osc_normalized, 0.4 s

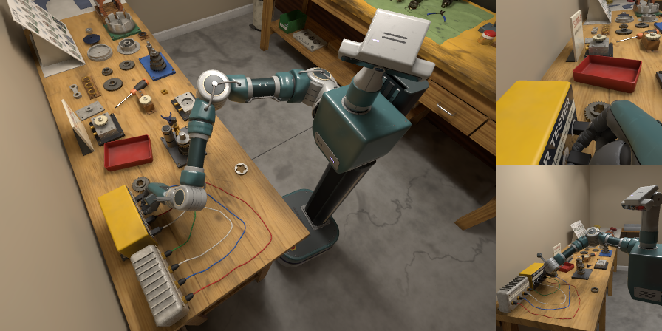R 707 -82 58, 66 4 -75, 6 -100 0, 6, tips 15 32 124, 15 61 126, 7 45 62, -10 44 56, -22 42 51. Base. Camera 551 348 849, -24 -48 -85, -91 41 3

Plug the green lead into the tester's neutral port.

[0.000, 0.000, 0.000, 0.000, 0.000, 0.000, 0.74, -0.003, -0.031, 0.000, -0.008, 0.038, -0.003, 0.000, 0.000, 0.013, 0.001, -0.001, 0.019, -0.003, -0.006, 0.007, 0.000, 0.000, 0.000]
